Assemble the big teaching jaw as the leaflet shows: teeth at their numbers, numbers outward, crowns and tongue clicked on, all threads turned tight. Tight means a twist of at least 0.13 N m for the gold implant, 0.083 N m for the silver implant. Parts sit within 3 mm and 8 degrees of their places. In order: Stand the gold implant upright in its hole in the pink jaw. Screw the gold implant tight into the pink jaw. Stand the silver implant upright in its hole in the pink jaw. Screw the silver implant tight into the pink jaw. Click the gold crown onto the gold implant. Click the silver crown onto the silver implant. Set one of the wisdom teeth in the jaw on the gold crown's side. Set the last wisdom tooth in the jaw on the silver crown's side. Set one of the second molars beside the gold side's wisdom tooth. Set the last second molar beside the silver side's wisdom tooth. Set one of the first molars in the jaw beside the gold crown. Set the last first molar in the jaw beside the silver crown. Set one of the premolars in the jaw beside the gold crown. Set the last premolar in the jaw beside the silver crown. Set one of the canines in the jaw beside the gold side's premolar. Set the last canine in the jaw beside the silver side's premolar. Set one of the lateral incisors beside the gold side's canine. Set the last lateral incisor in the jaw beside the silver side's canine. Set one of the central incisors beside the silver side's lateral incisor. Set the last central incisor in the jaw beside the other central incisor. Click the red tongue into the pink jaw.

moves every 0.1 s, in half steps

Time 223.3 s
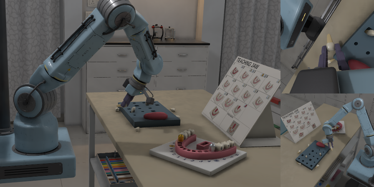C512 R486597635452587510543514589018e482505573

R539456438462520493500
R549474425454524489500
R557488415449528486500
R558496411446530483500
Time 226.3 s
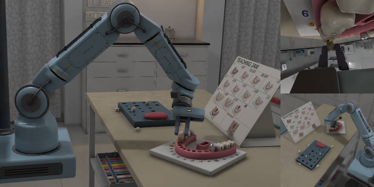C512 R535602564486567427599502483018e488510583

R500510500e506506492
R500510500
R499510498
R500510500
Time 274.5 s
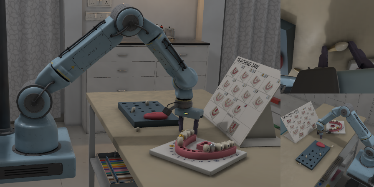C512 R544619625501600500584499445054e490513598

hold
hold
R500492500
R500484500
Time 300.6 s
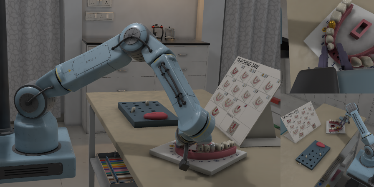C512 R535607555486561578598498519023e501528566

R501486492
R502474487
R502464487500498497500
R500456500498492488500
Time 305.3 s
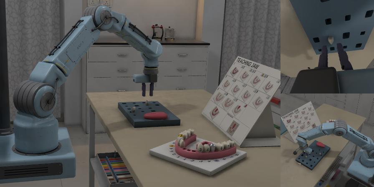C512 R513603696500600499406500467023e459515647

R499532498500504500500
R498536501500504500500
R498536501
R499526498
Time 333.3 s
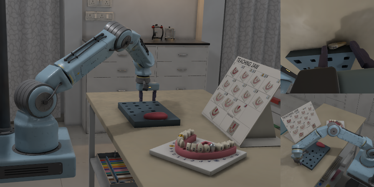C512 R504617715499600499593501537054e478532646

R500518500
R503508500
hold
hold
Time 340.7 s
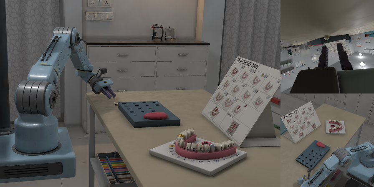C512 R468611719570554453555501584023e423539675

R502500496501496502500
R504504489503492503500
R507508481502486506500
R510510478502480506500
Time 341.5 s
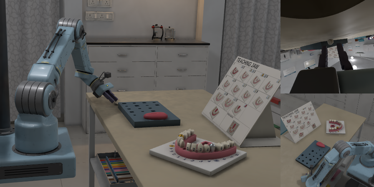C512 R472615712573559467541501591023e429530669

R513514494
R509508495
R506504500
hold
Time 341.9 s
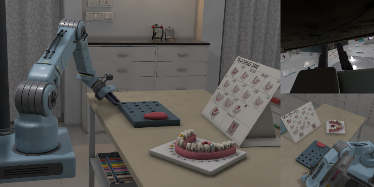C512 R474617711574559467540501592023e430530670

R501500502
hold
R500500500500500500488
R500500500
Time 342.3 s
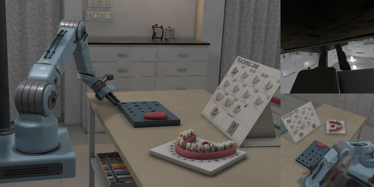C512 R474617711574559467540501592016e430531670

hold
R501500502500500500494
hold
R500500500
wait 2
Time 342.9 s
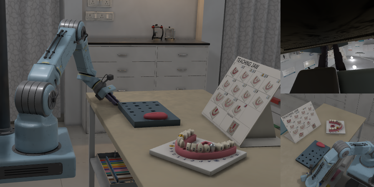C512 R474617712574559467540501592014e430531670

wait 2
R500492500
R500482500
R500470497504500502500
R502458496508502504500
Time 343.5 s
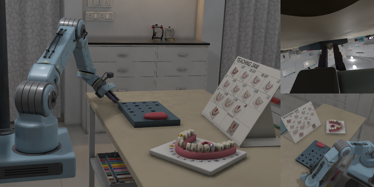C512 R474613711573560467540500592014e430528668

R507446489518504509500
R510442484529508515500
R513450476541514520500
R514466470549516527500
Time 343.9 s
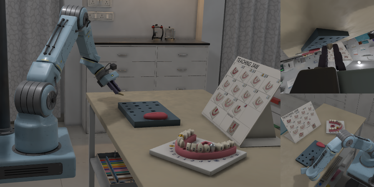C512 R476602708565572477546486588014e435514657

R515478469553520531500
R517490467553522534500
R515500469551522535500
R514502467549524540500
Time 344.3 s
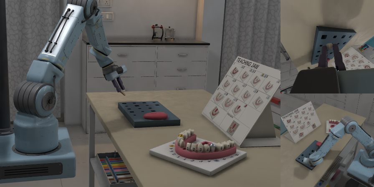C512 R479599701543590500565469570014e446502639

R514502467548526541500
R515504469543526542500
R512502471539524543500e551490430
R514502473536522543500e552496432
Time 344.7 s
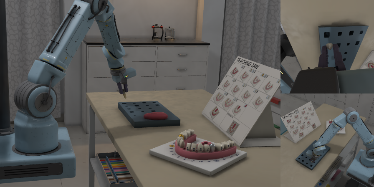C512 R482600694516596525585474545014e457497622

R512504474535520541500e564506430
R514510473532520541500e579518426
R512512477525518536500e581530431
R509516482520512530500e574536442
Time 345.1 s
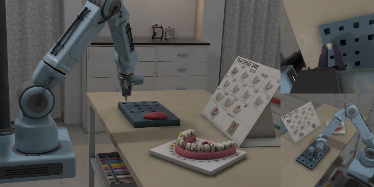C512 R485601689494589546596492527014e472500608

R505518488512508521500e556532461
R503516495506504510500e533522480
hold
R500504500
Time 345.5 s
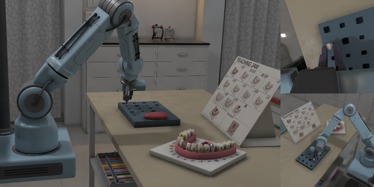C512 R485604687487585551597500524014e480505603

hold
hold
hold
hold
R499504498500500497500
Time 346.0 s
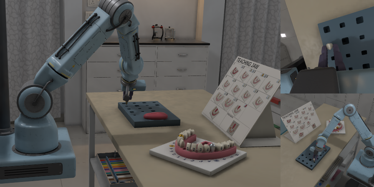C512 R486604687488585551597500524014e480505603

R500508497500498494500
R502510499500498494500
R502510499
R499510498
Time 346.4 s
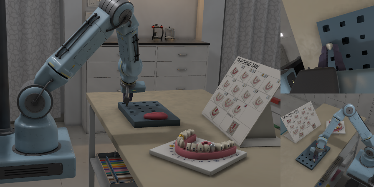C512 R486606687490585551597497524014e480505604

R499510498499500498500
R500510500
R500510500
R500510500
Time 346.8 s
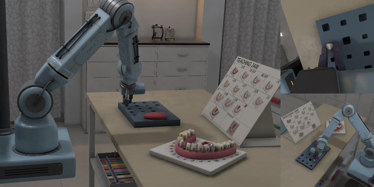C512 R486609687490585551597496524014e480506605

R500510500
R500510500
R500510500
R500508500
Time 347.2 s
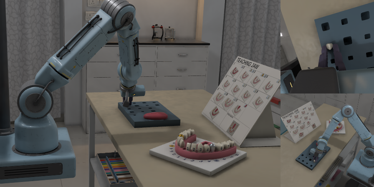C512 R485611687490585551597497524014e482507606

R500508500
hold
hold
R500500500500500500510
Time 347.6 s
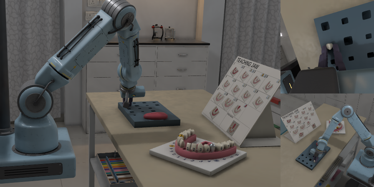C512 R486611687490585551597496524014e482508606

R497500500500500500508
hold
hold
hold
hold
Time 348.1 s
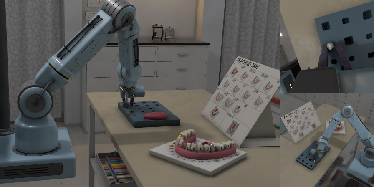C512 R485611687490585551597496524022e482508606

R500492497
R500484494
R500474494493498498500
R500466494482498497500
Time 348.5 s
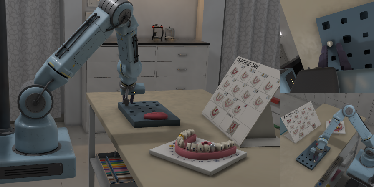C512 R485607686491587548597496525022e479505605

R497460500468498493500
R497460503457498492500
R496466508450496490500
R498476507450496490500
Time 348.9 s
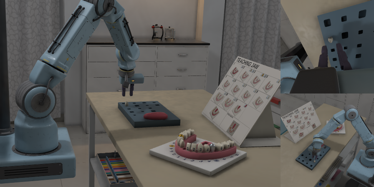C512 R485600686496598517596499528022e463498617

R498488507459498492500
R498502504472498495500
R501512502485498497500
R500512503
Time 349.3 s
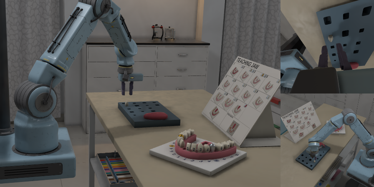C512 R485600687499600500596501530022e459500627

R500508500499500498500
hold
hold
hold
hold
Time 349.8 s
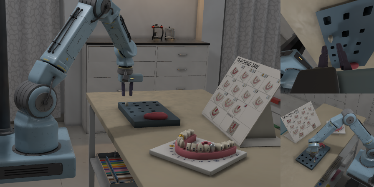C512 R485601687500600500596500529022e459501627

R500506500
R500516500
R500528500
R500534500
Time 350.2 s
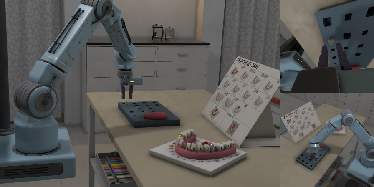C512 R485605687500600500596500530022e460502629

R501536502
R500534500
R500524500
R500516500
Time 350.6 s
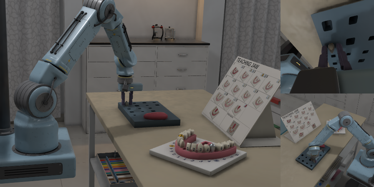C512 R485611687500600500596500530022e462505631

R503508500
hold
hold
R501500502500500500490
hold
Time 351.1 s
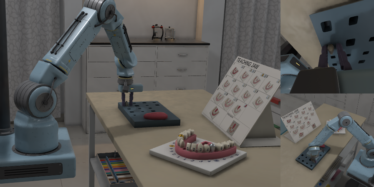C512 R485612687500600500596500530022e463506632

hold
hold
R500500500500500500495
hold
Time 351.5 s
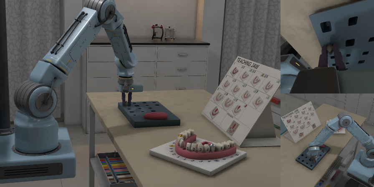C512 R485612687500600500596500530014e463506632

hold
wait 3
R500492500
R500482500
R500466500
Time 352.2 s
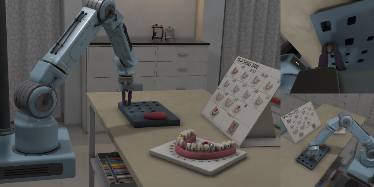C512 R485610687500600500596500530014e462505631

R500454497
R500442494
R504438489
R511444473500496500500
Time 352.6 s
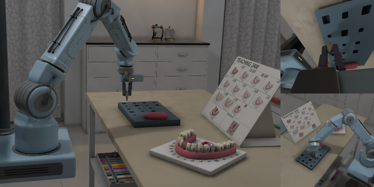C512 R486599686500600500596500530014e459500626

R518456450
R527474427498494501500
R534486411498492501500
R537494401500492500500
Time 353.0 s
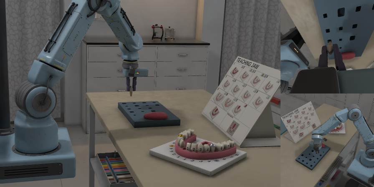C512 R491592672499600499594501534014e458494615

R539498394500492500500
R540500393500492500500
R540500393500492500500
R540498393500492500500
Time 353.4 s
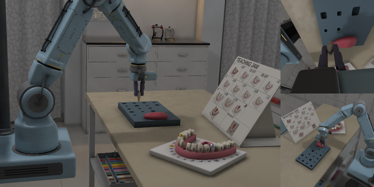C512 R500592649499600500592501540014e457490602

R540500395500492500500
R540500395498492501500
R539500394497492500500
R539500394499492498500
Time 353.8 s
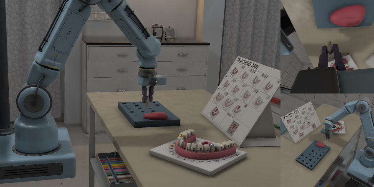C512 R509592626499600499589501545014e457488591

R540500393500492500500
R540498393500492500500
R540500395500492500500
R540500393500492500500
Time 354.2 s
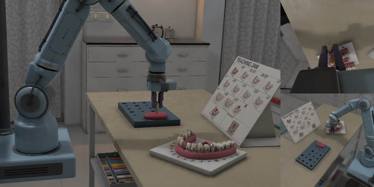C512 R518591603499600500586501551014e459489582

R539500391500492500500
R537500395500492500500
R540500395500492500500
R540500395500492500500
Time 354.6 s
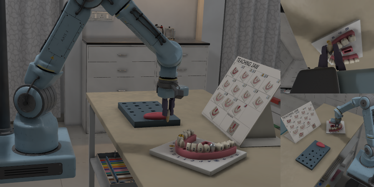C512 R527591579499600500583501556014e463491572

R539500394499490498500
R537504398499492498500
R535510408500494500500
R527516430498494501500
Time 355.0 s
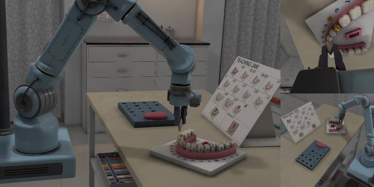C512 R535592558499600500579500561014e468496561

R518520450
R509518474500498500500
R505512488
R502506496
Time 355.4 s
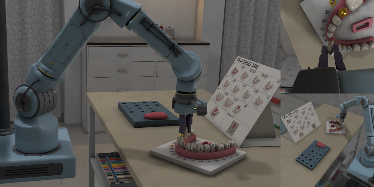C512 R538596550499600500578501563014e471499557

R500502500
hold
hold
hold
R501502502
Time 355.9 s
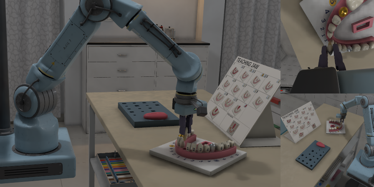C512 R538596550499600500578501563014e471499557

R501506502498498501500
R503510500498496501500
R503510500500496503500
R500510500
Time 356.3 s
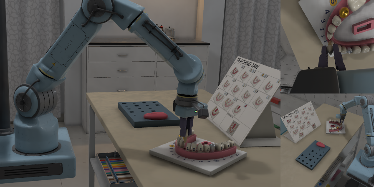C512 R538598551497600499576502564014e473500557

R500510500
R500510500
R500510500
R500510500
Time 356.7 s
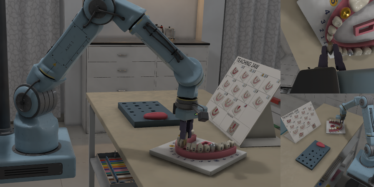C512 R538600551497600499576502564014e474501557

R500510500
R500510500
R500510500
R500510500
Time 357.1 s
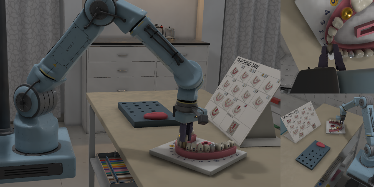C512 R538603551497600499576502564014e475502556

R500510500
R500510500
R500510500
R500510500
